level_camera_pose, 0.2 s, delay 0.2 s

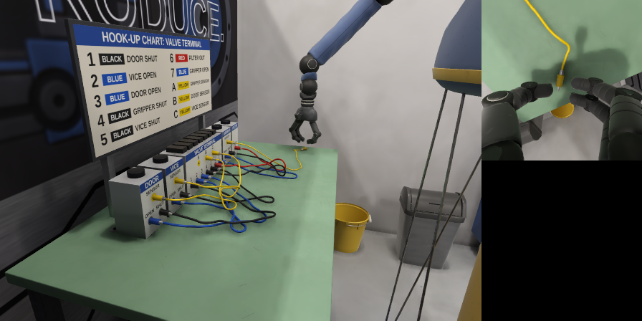R 309 397 1382, 0 100 1, -65 0 76, 27, tips 0 -26 159, 15 24 160, -15 24 160. Base. Camera 1287, 0 33 94, 100 0 0
R577599595500600501435500576027t500500500i500500500m500500500 B500500500

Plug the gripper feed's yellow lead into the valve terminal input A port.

R576605593502600503434499575027
